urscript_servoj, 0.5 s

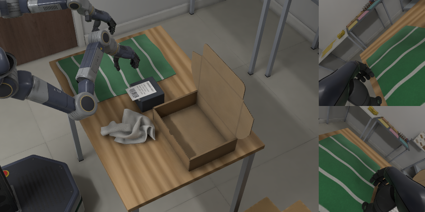R joints 11 53 -61 76 20 -78 47, 595 -22 110, -1 0 -100, 100 4 -1, 52, tips 15 13 124, 21 81 126, 4 79 125, -12 79 122, -27 81 110. L joints 47 59 -76 82 42 -64 25, 606 232 110, 0 0 -100, -100 10 0, 52, tips 15 -13 125, 21 -79 126, 4 -80 126, -12 -80 122, -27 -83 111. Torso joints 625. Base. Camera 77 -1299 1380, 32 58 -75, 88 -47 0
servoj([0.1996, 0.9263, -1.0716, 1.3350, 0.3405, -1.3613, 0.8215]) # right
rq_move(117) # right
set_thumb([0.015, 0.013, 0.124]) # right
set_index([0.021, 0.081, 0.126]) # right
set_middle([0.004, 0.079, 0.125]) # right
set_ring([-0.012, 0.079, 0.122]) # right
set_little([-0.027, 0.081, 0.110]) # right
servoj([0.8287, 1.0295, -1.3189, 1.4295, 0.7317, -1.1116, 0.4347]) # left
rq_move(116) # left
set_thumb([0.015, -0.013, 0.125]) # left
set_index([0.021, -0.079, 0.126]) # left
set_middle([0.004, -0.080, 0.126]) # left
set_ring([-0.012, -0.080, 0.122]) # left
set_little([-0.027, -0.083, 0.111]) # left
set_torso([0.625])
set_base([0.000, 0.000, 0.0000])

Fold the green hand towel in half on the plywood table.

servoj([0.1813, 0.9329, -1.0670, 1.3035, 0.3381, -1.3395, 0.8240]) # right
rq_move(129) # right
set_thumb([0.015, 0.016, 0.124]) # right
set_index([0.022, 0.078, 0.125]) # right
set_middle([0.004, 0.078, 0.125]) # right
servoj([0.8265, 1.0305, -1.3175, 1.4254, 0.7330, -1.1106, 0.4335]) # left
rq_move(128) # left
set_thumb([0.015, -0.015, 0.124]) # left
set_index([0.021, -0.077, 0.125]) # left
set_middle([0.004, -0.079, 0.126]) # left
set_ring([-0.012, -0.079, 0.122]) # left
set_little([-0.028, -0.081, 0.109]) # left
